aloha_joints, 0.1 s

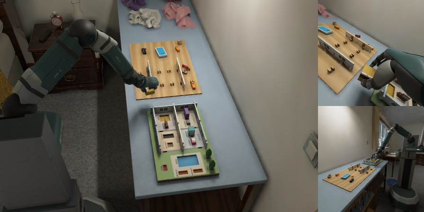R joints 56 52 102 -16 31, 433 -492 126, 34 5 -94, 17 -99 0, 26, tips 16 18 124, 15 75 125, 6 43 65. Torso joints 758. Base. Camera -725 -372 1214, 68 -10 -72, -14 -99 0
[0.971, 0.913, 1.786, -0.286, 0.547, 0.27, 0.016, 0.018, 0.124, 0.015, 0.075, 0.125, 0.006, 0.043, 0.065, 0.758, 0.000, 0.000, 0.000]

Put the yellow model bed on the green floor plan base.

[1.062, 0.902, 1.808, -0.296, 0.530, 0.12, 0.017, 0.037, 0.120, 0.017, 0.057, 0.121, 0.006, 0.043, 0.063, 0.758, 0.000, 0.000, 0.000]
